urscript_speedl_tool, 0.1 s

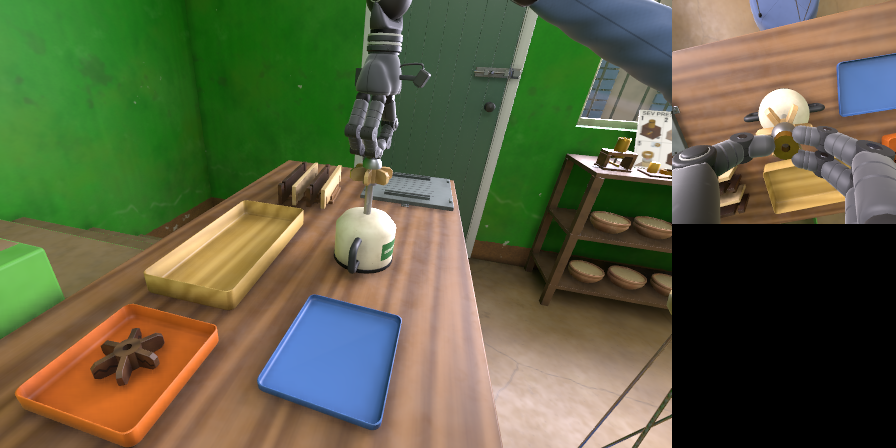R 82 154 625, 0 100 -1, -51 -1 -86, 18, tips 0 -21 159, 15 19 160, -15 20 160. Camera 394, 2 45 89, 100 -5 0

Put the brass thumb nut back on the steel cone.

speedl(in_tool([0.003, 0.003, 0.001, 0.01, -0.04, 1.24]), a=5)
rq_move(249)
set_thumb([0.000, 0.000, 0.000])
set_index([0.000, 0.000, 0.000])
set_middle([0.000, 0.000, 0.000])
